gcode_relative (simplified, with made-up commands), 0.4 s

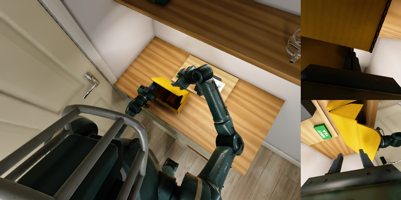R 513 11 229, 10 54 -84, -97 23 3, 50. L 508 144 108, 98 -14 -15, 14 99 -3, 2. Base. Camera 157 -123 953, 26 27 -93, 45 -88 -13

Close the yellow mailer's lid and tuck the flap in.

T1 G91 G1 X-34.0 Y11.1 Z-17.7 A1.3 B0.4 C3.1 S50.4
T2 G91 G1 X0.0 Y0.0 Z0.0 A0.0 B0.0 C0.0 S0.4
